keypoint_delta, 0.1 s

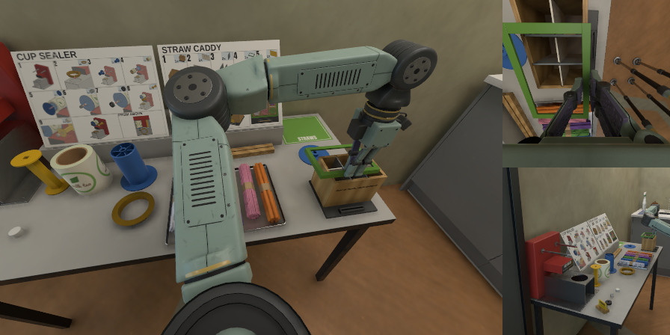R 261 373 362, -3 100 -6, 16 -6 -98, 11. Base. Camera 551, 0 72 70, 100 0 0

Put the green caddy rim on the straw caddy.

R538505507502499489498501510
